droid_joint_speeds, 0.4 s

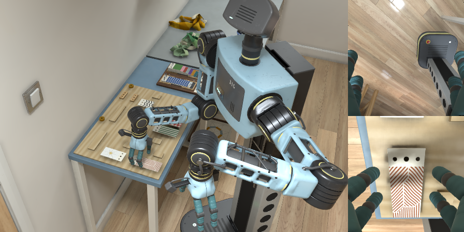R joints 1 -8 -9 105 -9 -107 138, 400 -150 50, 0 -1 -100, -66 -76 1, 62, tips 18 -39 131, 19 39 131, -19 40 131, -19 -40 131. L joints 151 79 -131 113 107 -105 122, 384 371 396, 0 0 -100, 0 -100 0, 112, tips 19 66 131, 19 -66 131, -19 -66 131, -19 66 131. Torso joints 790. Base. Camera 676 936 1288, -27 -69 -67, -94 35 2

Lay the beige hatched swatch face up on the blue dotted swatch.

[0.00, 0.00, 0.01, 0.00, 0.00, 0.00, -0.01, 0.44, 0.000, 0.000, 0.000, 0.000, 0.000, 0.000, 0.000, 0.000, 0.000, 0.000, 0.000, 0.000, 0.00, 0.00, 0.00, 0.00, 0.00, 0.00, 0.00, 0.00, 0.000, 0.000, 0.000, 0.000, 0.000, 0.000, 0.000, 0.000, 0.000, 0.000, 0.000, 0.000, 0.000, 0.000, 0.000, 0.000]
